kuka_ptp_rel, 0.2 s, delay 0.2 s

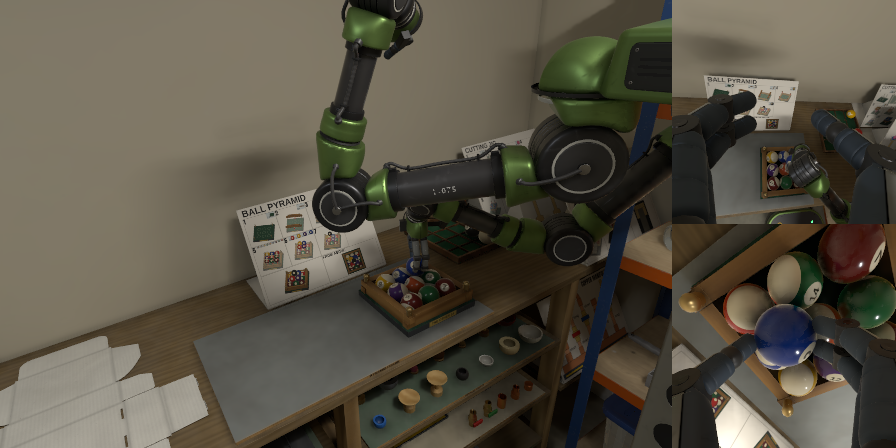R joints -48 33 81 -38 -97 -119, 524 171 114, 0 0 -100, -91 41 0, 46, tips 0 -32 145, 12 32 147, -12 32 147. L joints 45 72 128 105 -106 136, 467 325 670, 83 -16 -53, -12 -99 11, 47, tips 0 33 145, 12 -32 147, -12 -32 146. Torso joints 647. Base. Camera -300 839 741, 80 -41 -43, -49 -87 -8

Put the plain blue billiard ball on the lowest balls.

R: PTP_REL {A1 0.01, A2 0.07, A3 0.04, A4 0.00, A5 -0.08, A6 -0.08}
R: GRIP(54.2)
R: SET_thumb({thumb_x 0.0, thumb_y -3.1, thumb_z 0.3})
R: SET_index({index_x 0.0, index_y 2.6, index_z 0.1})
R: SET_middle({middle_x 0.0, middle_y 2.7, middle_z 0.1})
L: GRIP(47.6)
